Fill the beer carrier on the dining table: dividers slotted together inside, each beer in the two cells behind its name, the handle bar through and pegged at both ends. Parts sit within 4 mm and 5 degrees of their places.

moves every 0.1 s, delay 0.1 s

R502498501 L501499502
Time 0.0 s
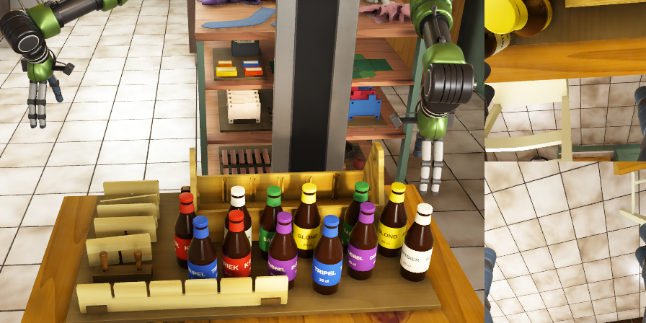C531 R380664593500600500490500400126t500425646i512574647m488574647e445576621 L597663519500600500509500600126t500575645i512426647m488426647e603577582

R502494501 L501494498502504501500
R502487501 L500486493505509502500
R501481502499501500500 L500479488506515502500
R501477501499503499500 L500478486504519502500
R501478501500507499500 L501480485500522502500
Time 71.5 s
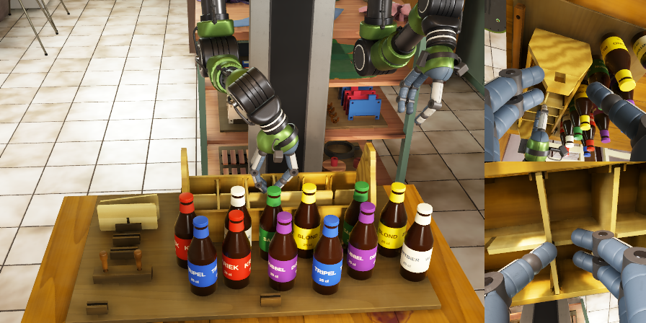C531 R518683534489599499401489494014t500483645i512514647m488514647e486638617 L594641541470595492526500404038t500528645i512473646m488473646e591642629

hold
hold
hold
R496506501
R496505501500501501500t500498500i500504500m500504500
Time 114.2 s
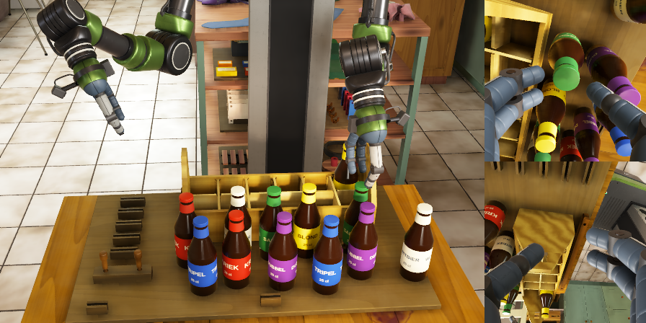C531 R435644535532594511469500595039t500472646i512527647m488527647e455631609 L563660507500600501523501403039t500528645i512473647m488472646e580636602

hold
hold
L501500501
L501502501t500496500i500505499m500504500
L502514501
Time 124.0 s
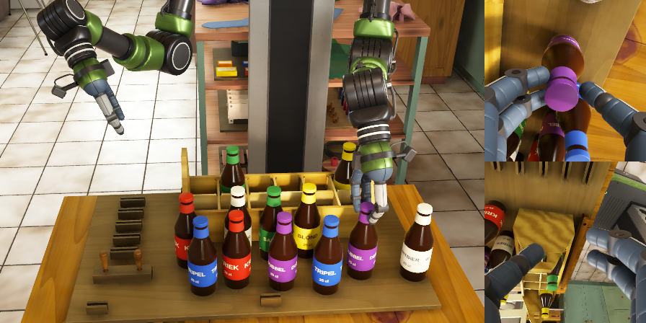C531 R435644535532594511469500595039t500472646i512527647m488527647e455631609 L563668488500600500523500403025t500521645i512478646m488480647e578629588

Lt500498500i500504500
Lt500501500i500501500
Lt500492497i500506498m500509498
Lt500485494i500510496m500514496
L501498501t500484493i500511496m500514496
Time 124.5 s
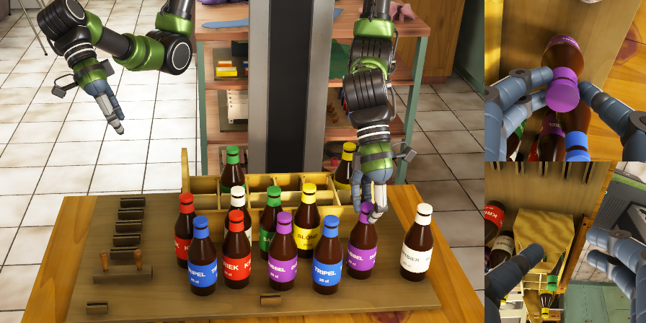C531 R435644535532594511469500595039t500472646i512527647m488527647e455631609 L563668488500600500523500403020t500518645i512481646m488481646e578629588

L501491501t500485494
L501481501
L500467501t500484493i500513496m500515495
L500458503t500482492i500514495m500517494
L498455510t500480491i500516494m500519493
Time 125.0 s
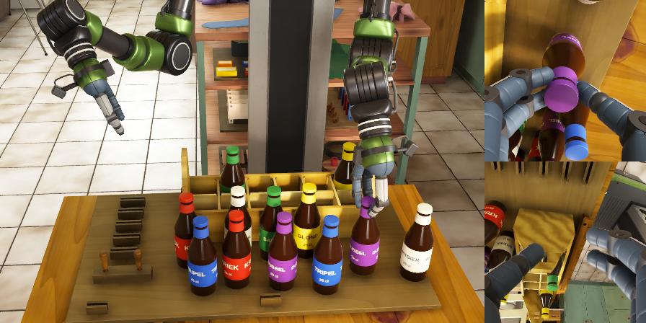C531 R435644535532594511469500595039t500472646i512527647m488527647e455631609 L563664488500600500523500403017t500516645i512482646m488482647e578628587

L495459520
L490467534501500500500
L487475546
L485480554
L484481557501500500500
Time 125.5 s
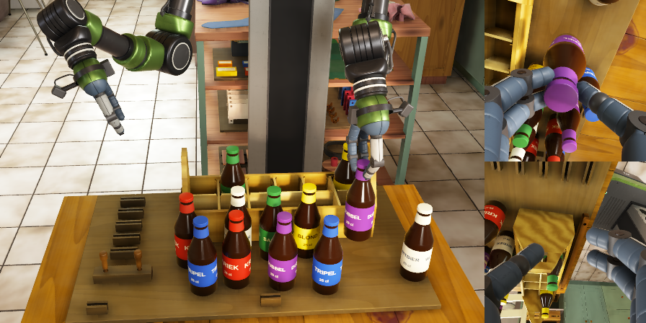C531 R435644535532594511469500595039t500472646i512527647m488527647e455631609 L560648498500600500523500403017t500516645i512482646m488483647e577630590

L484482557
L484482557
L484482557502500500500
L484482557
L485484554
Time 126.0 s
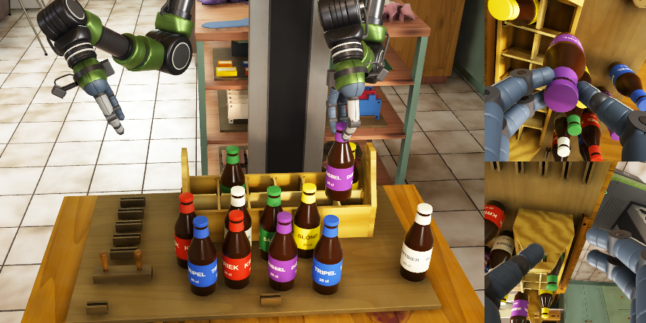C531 R435644535532594511469500595039t500472646i512527647m488527647e455631609 L552640522500600500523500403017t500516645i512482646m488483647e576636603

L486488549
L490499538
L493511526
L497519514
L499520506501500501500
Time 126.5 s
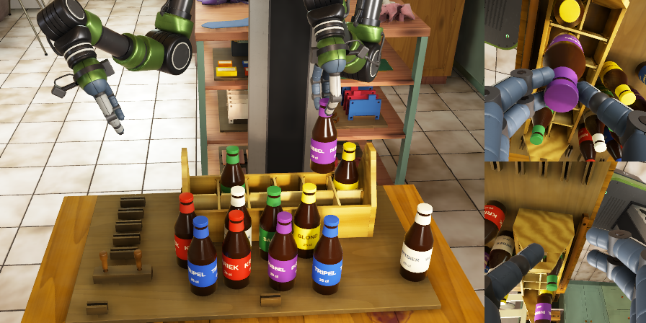C531 R435644535532594511469500595039t500472646i512527647m488527647e455631609 L547638542500600502523501403017t500516645i512482646m488483647e576639613

L501514503
hold
hold
hold
hold
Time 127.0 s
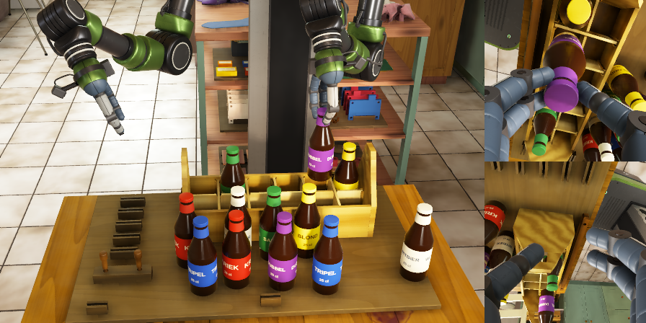C531 R435644535532594511469500595039t500472646i512527647m488527647e455631609 L546644543499600502523503403017t500516645i512482646m488483647e579640617

L500502501
L500506501500500501500
L501510501
L501514501
L501521501
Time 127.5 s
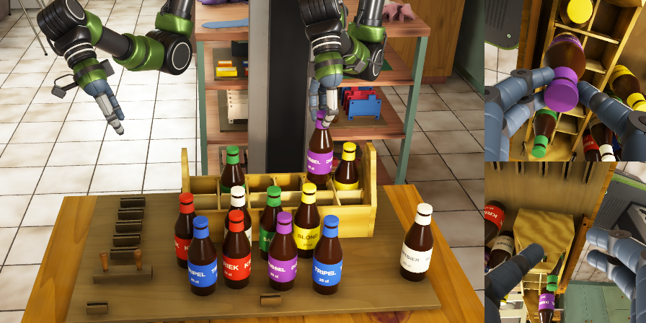C531 R435644535532594511469500595039t500472646i512527647m488527647e455631609 L546646543499600503523503403017t500516645i512482646m488483647e579640619

L501529501
L501535501
L501537502
L501531502
L501524502
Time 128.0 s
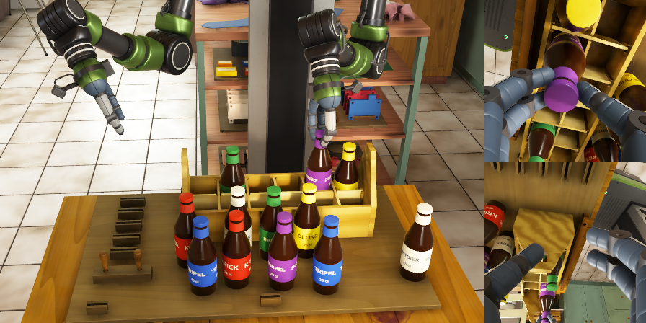C531 R435644535532594511469500595039t500472646i512527647m488527647e455631609 L546659543499600503523503403017t500516645i512482646m488483647e583641625

L501516501
L501512501
L501506501
hold
hold
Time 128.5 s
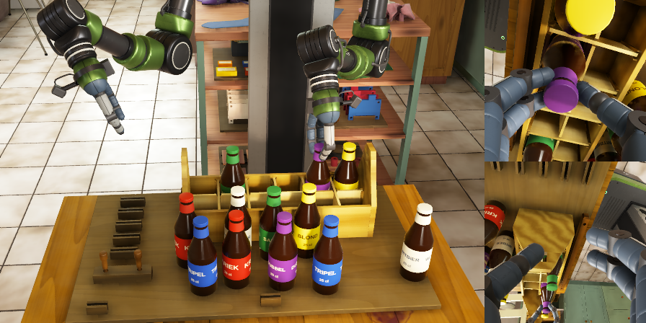C531 R435643535532594511469500595039t500472646i512527647m488527647e455631609 L546666543498600502523503403016t500516644i512482646m488483647e585642628

L501504500
hold
L501505501t500486494i500512495m500514494
Lt500495499i500504499m500505499
L501504501t500501500i500499500m500499500
Lt500502500i500498500m500498500
L501502501t500503500i500497500m500497500
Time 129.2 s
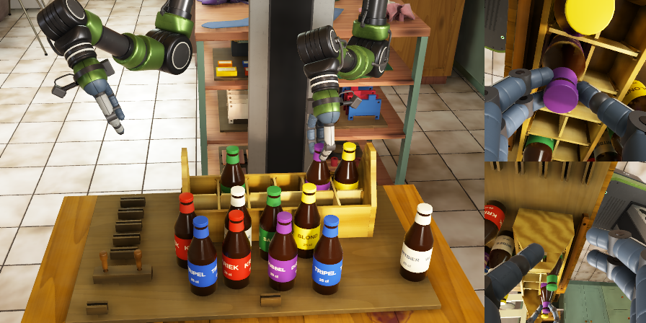C531 R435644535532594511469500595039t500472646i512527647m488527647e455631609 L546666543498600502523503403019t500517645i512481646m488481647e585642628

L501494501t500504500i500496500m500496500
L501483501t500510501i500491501m500491500
L502470500m500493500
L504464498500499500500i500497501
L511469488m500499500
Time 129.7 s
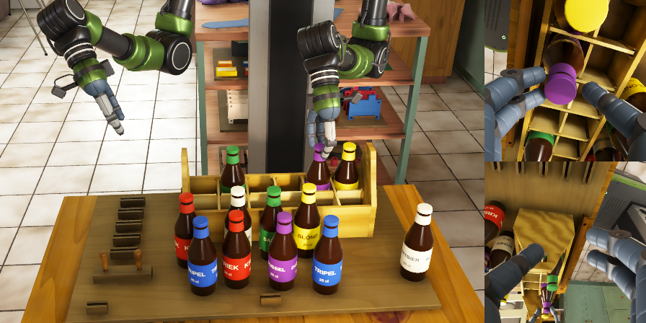C531 R435644535532594511469500595039t500472646i512527647m488527647e455631609 L546662543498600502523503403036t500526645i512473646m488473647e584642626

L519478477499498499500i500501500
L529489466
L535496458499498500500
L539499453500498500500
L541500451499498500500
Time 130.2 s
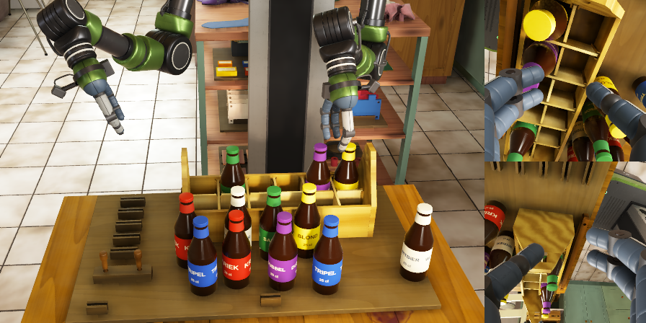C531 R435644535532594511469500595039t500472646i512527647m488527647e455631609 L555653532499600502525502403038t500528645i512473647m488472647e581640617

L541500451499498499500
L541500451
L540500451499498499500
L540500452
L540500452498498500500
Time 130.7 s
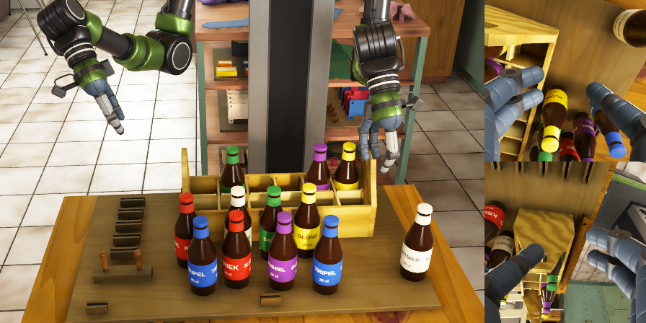C531 R435644535532594511469500595039t500472646i512527647m488527647e455631609 L572654510499600502528502404038t500528645i512473647m488472647e583636602

L539501453498498500500
L535505458
L528509466499498499500
L518514478
L510517489
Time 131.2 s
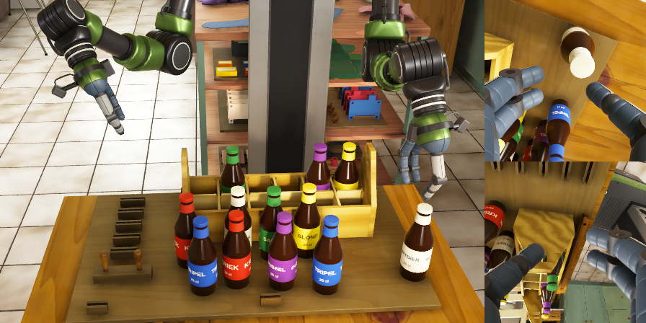C531 R435644535532594511469500595039t500472646i512527647m488527647e455631609 L588655490499600501531501405039t500528645i512473647m488472647e587629587

L504513497
hold
hold
L501500501
hold
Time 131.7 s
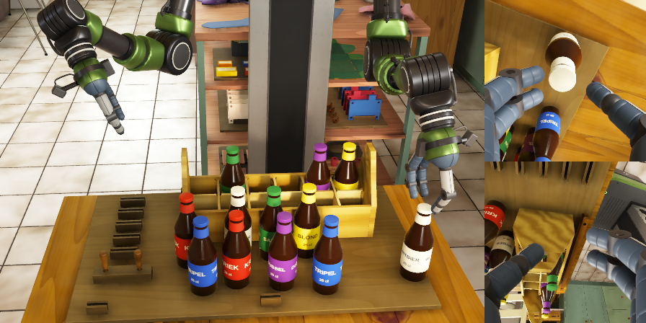C531 R435644535532594511469500595039t500472646i512527647m488527647e455631609 L590660487500600500531500405039t500528645i512473647m488472647e588629586

L501502501t500496500i500504500m500504500
L500514501t500495500i500505500m500505500
L500526502i500505500m500505500
L500525502t500495500i500505500m500505500
L501515501499500500500t500495500i500505500m500505500
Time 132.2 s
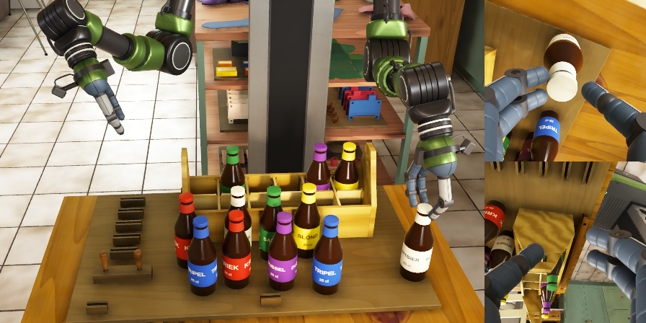C531 R435644535532594511469500595039t500472646i512527647m488527647e455631609 L590666487500600501531501405029t500523645i512477647m488477647e588629587

Lt500495500i500505500m500505500
Lt500495500i500502500m500505500
Lt500495500i500499500m500500499
Lt500496499i500504499m500503499
Lt500489495i500512496m500511496
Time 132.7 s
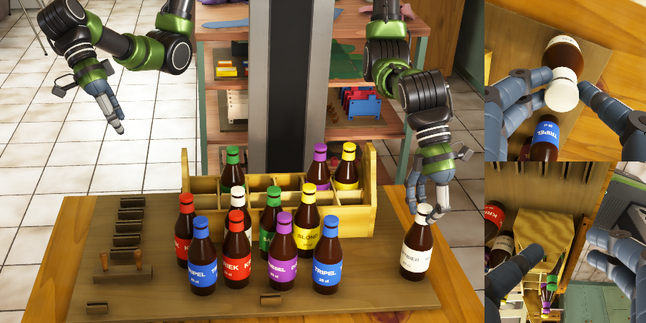C531 R435644535532594511469500595039t500472646i512527647m488527647e455631609 L590668487500600500531500405020t500517646i512480647m488480647e588630588

Lt500482491i500519493m500518494
Lt500481490i500518493m500518493
L500498501t500480490i500518493
L500490501t500481491
L500480501
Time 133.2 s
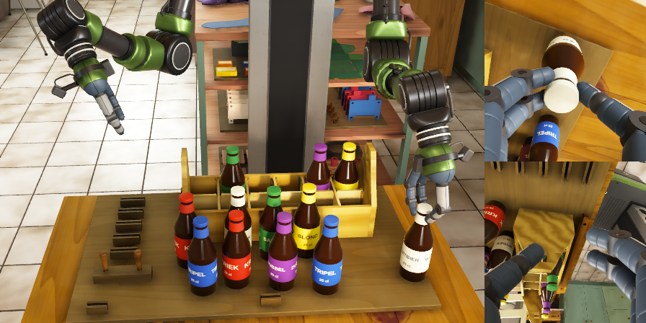C531 R435644535532594511469500595039t500472646i512527647m488527647e455631609 L590668487500600500531500405017t500516644i512482646m488482646e588630588

L501463501
L500450501500501500500
L497440503
L492436505
L482438510
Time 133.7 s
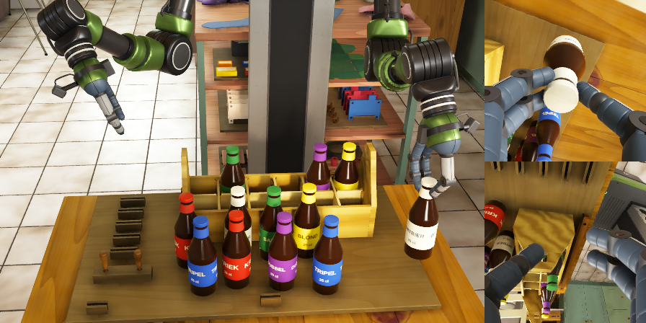C531 R435643535532594511469500595039t500472646i512527647m488527647e455631609 L590651487500600500531500405017t500516644i512482646m488482646e588628585

L473443514
L462454520501501501500
L454463524
L448473527
L444480528500501500500
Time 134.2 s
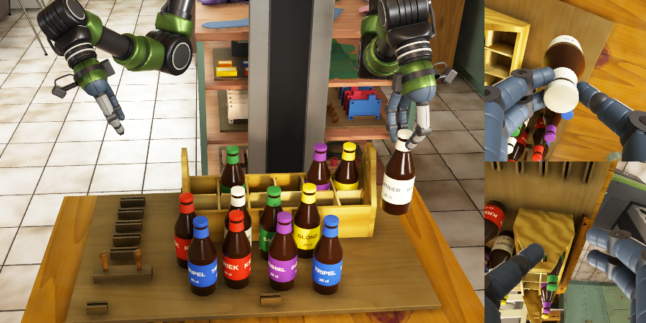C531 R435644535532594511469500595039t500472646i512527647m488527647e455631609 L575630494500600500530500405017t500516644i512482646m488482646e582624581

L443485528
L443486529
L443486529
L443486529
L443487529500501501500
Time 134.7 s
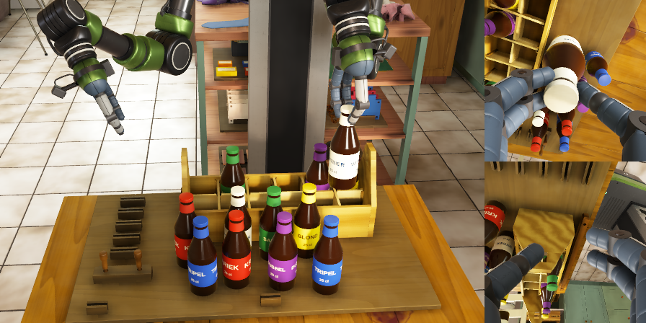C531 R435644535532594511469500595039t500472646i512527647m488527647e455631609 L550624506500600500529500404017t500516644i512482646m488482646e570625584

L444487529
L444486529
L444486529
L444486529
L444486528499501501500
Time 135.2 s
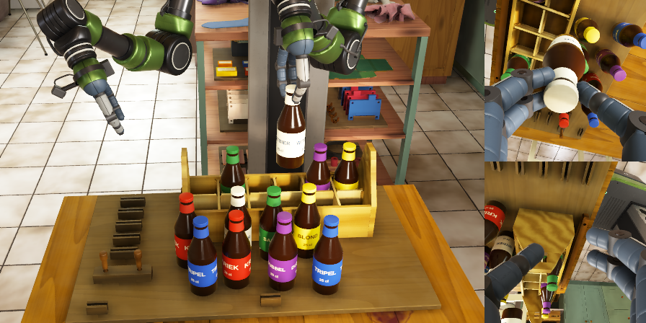C531 R435644535532594511469500595039t500472646i512527647m488527647e455631609 L524618519500600499528500404017t500516644i512482646m488482646e557622587

L444486528
L443486529
L443489529
L444493529
L448505527
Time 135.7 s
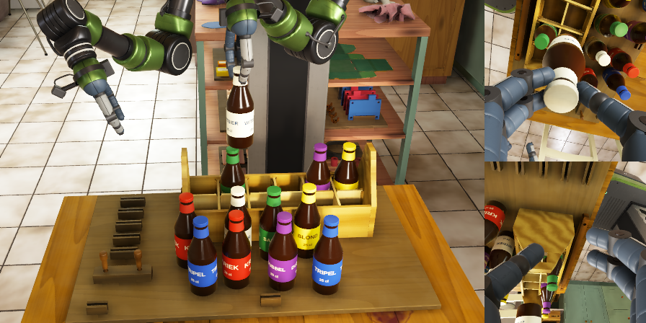C531 R435644535532594511469500595039t500472646i512527647m488527647e455631609 L498614531499600499527499404017t500516644i512482646m488482646e543617591

L453519525501499500500
L465536519
L476548513502498501500
L489556507502498501500
L496555503
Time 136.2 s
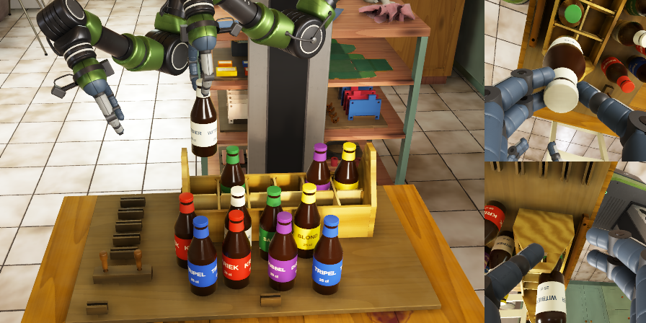C531 R435644535532594511469500595039t500472646i512527647m488527647e455631609 L481627539499600500529501404017t500516644i512482646m488482646e536616598

L500544502501498500500
L501531501501498500500
L501516501
L502506501
hold
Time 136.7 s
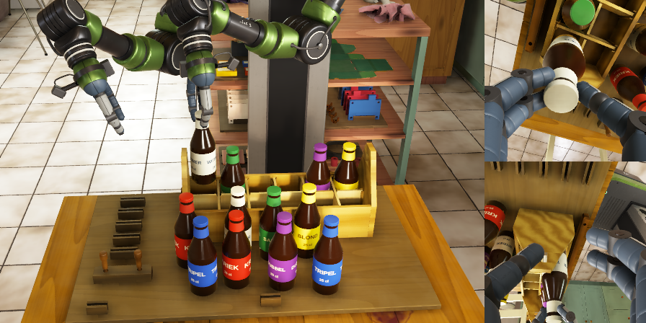C531 R435644535532594511469500595039t500472646i512527647m488527647e455631609 L480644539500600502531502405017t500516644i512482646m488482646e540621601

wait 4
L501497501
hold
hold
hold
L500501502
L499505502
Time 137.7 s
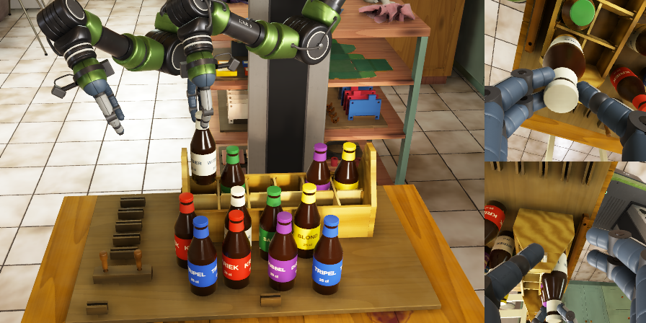C531 R435644535532594511469500595039t500472646i512527647m488527647e455631609 L480644539500600502532502405017t500516644i512482646m488482646e541621601

L499510502
L500513502
L501520502
L502528501
L502535501
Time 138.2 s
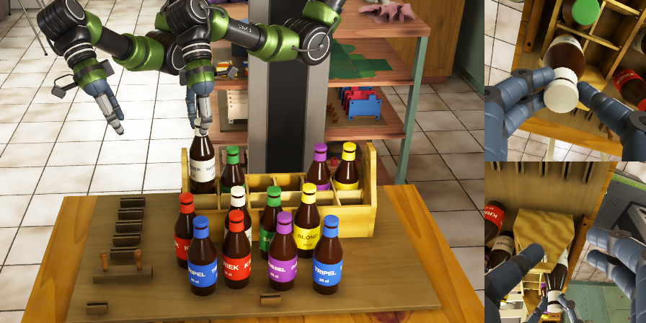C531 R435644535532594511469500595039t500472646i512527647m488527647e455631609 L480649540500600502532502405017t500516644i512482646m488482646e542622602

L501536501
L501531501
L501524501t500482492i500518493m500518493
L501516501
L501511501
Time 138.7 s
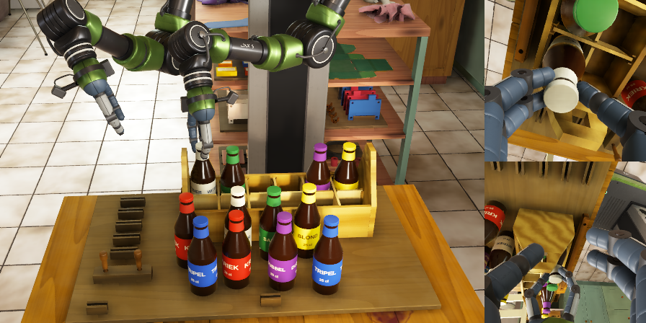C531 R435644535532594511469500595039t500472646i512527647m488527647e455631609 L480664540500600502531502405017t500516644i512482646m488482646e544624604

L501506501
hold
hold
hold
hold
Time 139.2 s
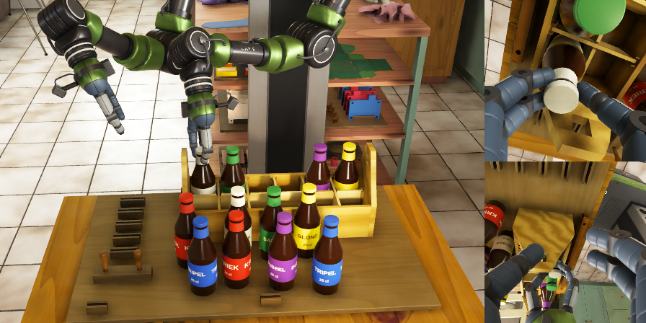C531 R435644535532594511469500595039t500472646i512527647m488527647e455631609 L480666540499600502532502405016t500516644i512482646m488482646e545625604

Lt500486494i500514495m500514495
Lt500495499i500505499m500505499
Lt500501500i500499500m500499500
R502499500 L502502502t500502500i500498500m500498500
R506501495499500501500 L502494502t500503500i500497500m500497500
R513504489499500503500 L502484502t500504500i500496500m500496500
R523508481498500505500 L504470501500500501500t500509500i500491500m500491500
R532511474498500507500 L509462502499499502500t500508500i500494500m500494500
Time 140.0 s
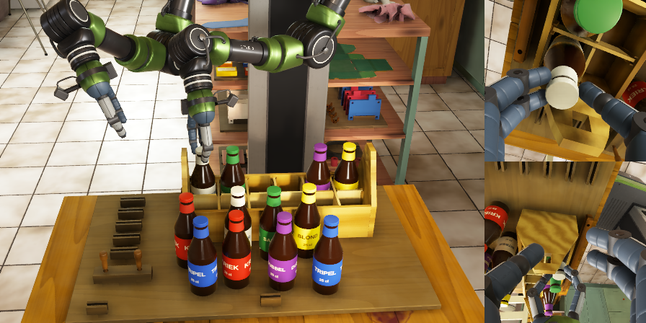C531 R437645532531595510469500595039t500472646i512527647m488527647e456632608 L480664540499600502531502405026t500521644i512478646m488478646e544625604

R538513467497500509500 L522466503499499503500t500506501
R541515464496500510500 L536476504498499504500
R542516462496500510500 L551486504498499504500
R543516462496500510500 L560491504498499504500
R543515461496500510500 L565494505499498504500
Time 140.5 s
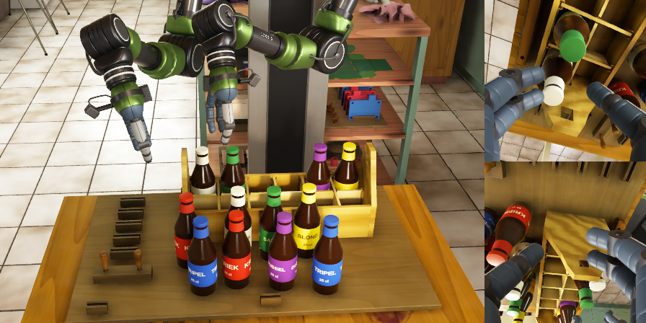C531 R453652517518598506469500595039t500472646i512527647m488527647e464632605 L493652540494600500533502406038t500529645i512473646m488473646e551629606

R542516462496500510500 L566495505499498504500
R540515464496500509500 L566495505498498504500
R537514468496500509500 L566495505498499504500
R530510475497500507500 L566495505498499504500
R522508482498500505500 L566495505498499504500
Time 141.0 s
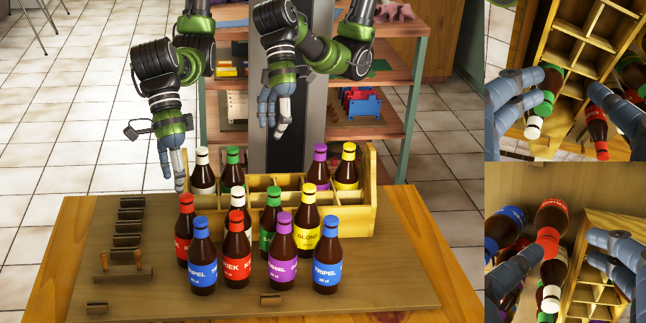C531 R470659501503600502469500595039t500472646i512527647m488527647e473630599 L521650542487599497535502406038t500529645i512473646m488473646e570638615

R512503490 L566494505498498504500
L566494505498498504500
R501500500499500500500 L566495505498498503500
L565495505498499503500
L565495506498499504500
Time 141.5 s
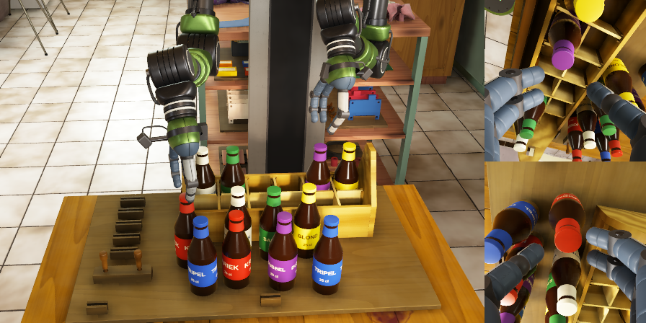C531 R474660497500600500469500595039t500472646i512527647m488527647e476629596 L550648544480598494537501407038t500529645i512473646m488473646e585642626

L566495505497499504500
L566495505497498504500
L565495505497498503500
L565495505498498503500
L565495505498498503500
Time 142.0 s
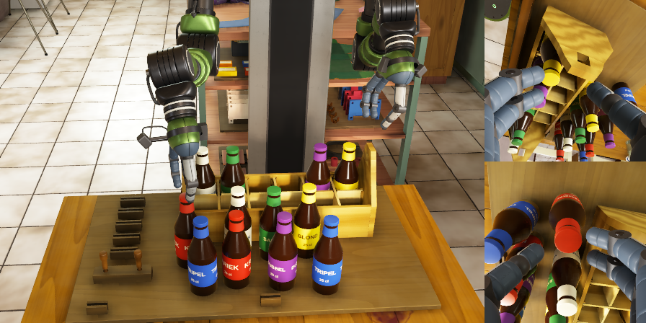C531 R474660497500600500469500595039t500472646i512527647m488527647e475629596 L579645545474596490539500408038t500529645i512473646m488473646e590642637

L563495505498498504500
R500499501 L559495505498499503500
L547496504498499502500
L534497503499499501500
L519498502499499501500
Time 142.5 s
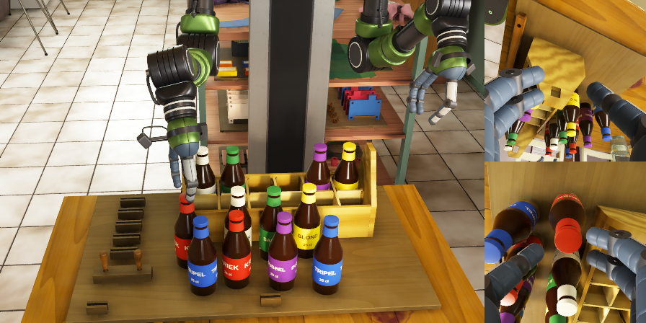C531 R474660497500600500469500595039t500472646i512527647m488527647e475629596 L604644547469594486541500409038t500529645i512473646m488473646e589642636

hold
hold
hold
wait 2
L499500501
R499499501 L498500501
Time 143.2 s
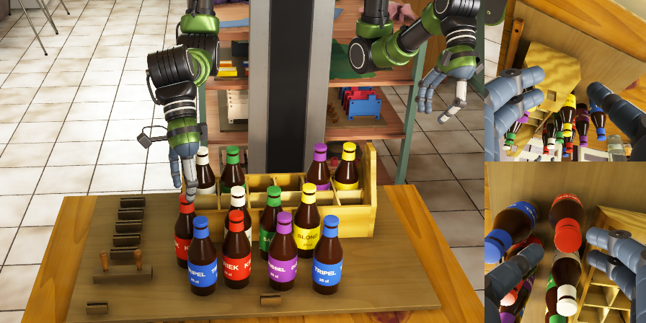C531 R474660497500600500469500595039t500472646i512527647m488527647e475629596 L607643547469594486541500409038t500529645i512473646m488473646e590642635

hold
hold
hold
R500514501t500504500i500495500m500495500
R500526501t500505500
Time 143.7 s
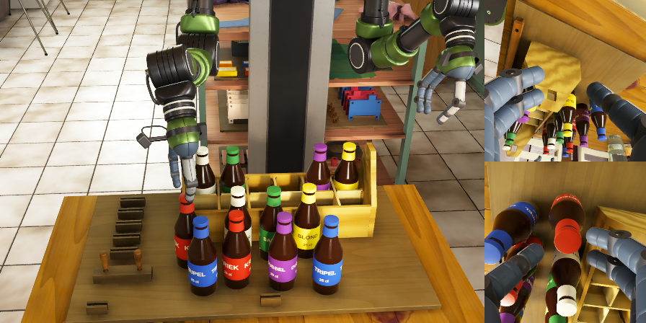C531 R474660497500600500469500595039t500472646i512527647m488527647e475629596 L607643547469594486541500409038t500529645i512473646m488473646e590642635

R500526502t500505500i500495500m500495500
R499515501t500505500i500495500m500495500
Rt500505500i500495500m500495500
Rt500505500i500495500m500495500
Rt500505500i500495500m500499500
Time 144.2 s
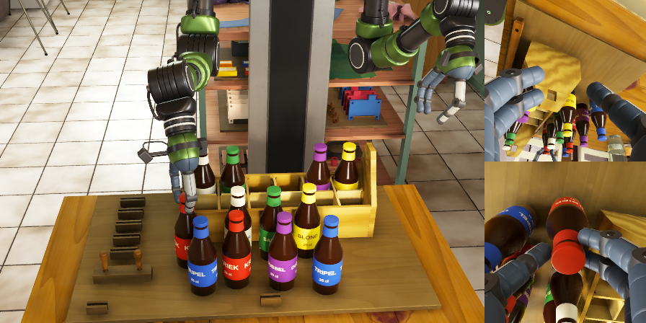C531 R474668497500600500469500595023t500480646i512519647m488520647e475630598 L607643547469594486541500409038t500529645i512473646m488473646e590642635

Rt500501500i500494500
Rt500504498i500496498m500495498
Rt500513495i500490496m500488496
Rt500517493i500488495m500486495
R500497501
R500490501
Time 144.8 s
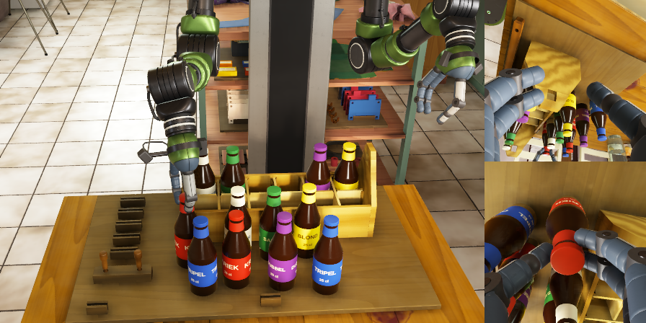C531 R474668497500600500469500595018t500483645i512517646m488518646e475630598 L607644547469594486541500409038t500529645i512473646m488473646e590642635

R501480501i500488495
R502465503500498500500t500517493i500486495m500485495
R504452506500497500500t500519491i500484494m500483494
R510444512500495500500t500521490i500483493m500482493
R516442519500494500500
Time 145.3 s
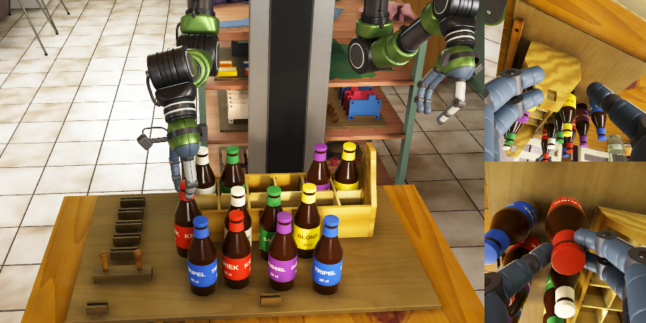C531 R474659497500600500467500594017t500483645i512516646m488518646e475629596 L607643547469594486541500409038t500529645i512473646m488473646e590642635

R523446527501494500500t500520491
R528451534501494501500
R533458539501494501500
R535464542501494500500
R537467544501494500500
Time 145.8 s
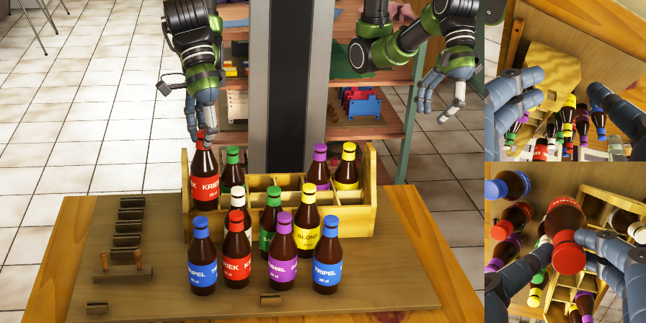C531 R484636509499600500459500591017t500483644i512516646m488518646e479629596 L607644547469594486541500409038t500529645i512473646m488473646e590642635

R537468544501494500500
R538469545501494500500
R538472545502494500500
R537481544502494500500
R535493541501493500500
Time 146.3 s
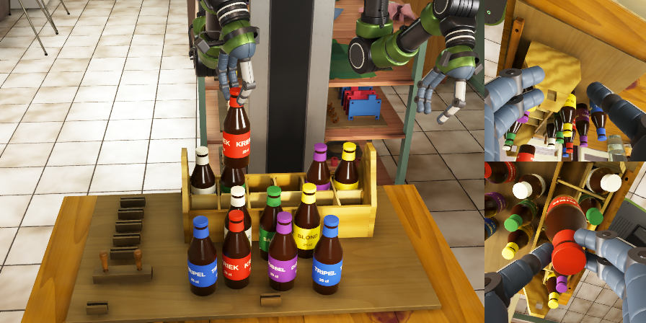C531 R501623527499600500451499587017t500483644i512516646m488518646e485631600 L607644547469594486541500409038t500529645i512473646m488473646e590642635

R529514534501493500500
R522532526501492500500
R513546516501493500500
R506550508501494500500
R501544504501496500500
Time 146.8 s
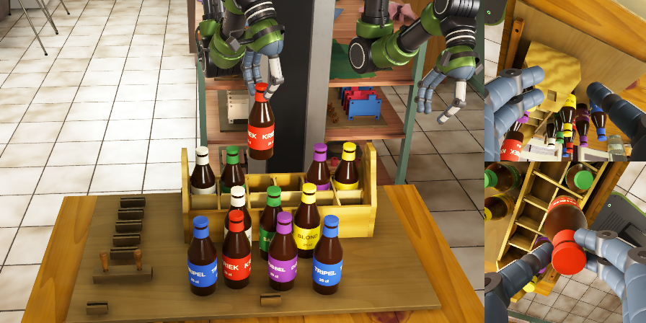C531 R513630541498600501441498581017t500483644i512516646m488518646e488636612 L607644547469594486541500409038t500529645i512473646m488473646e590642635

R500532502500497500500
R500517501
R500507501
hold
hold
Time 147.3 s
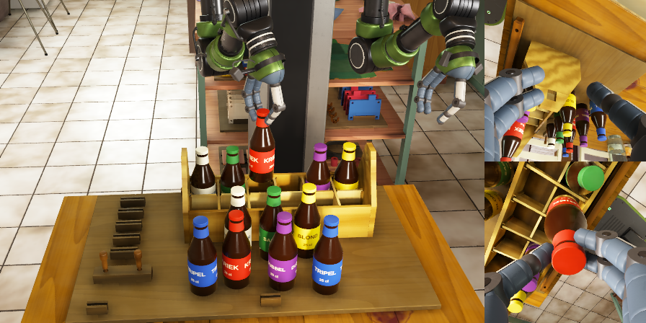C531 R513644541498600502438497578017t500483644i512516646m488518646e486639621 L607644547469594486541500409038t500529645i512473646m488473646e590642635

hold
R498502501501500499500
R498506501
R498511501
R499514502
